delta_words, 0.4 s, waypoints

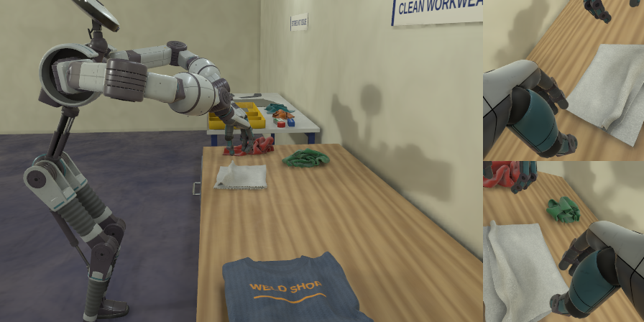R -14 454 1674, 2 100 2, 77 -3 63, 46, tips 22 25 154, 30 92 155, 6 91 155. L -22 467 1966, 3 100 -1, -80 3 60, 48, tips 21 -23 154, 30 -91 155, 6 -92 154. Base. Camera 1417, 0 29 96, 100 0 0

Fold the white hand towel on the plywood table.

R right 24 down 23 near 1 ccw 13 close 3t500500500i500497500m500498500 L right 27 down 17 near 24 cw 14 close 14t501488497i500509498m500505499 B500500500
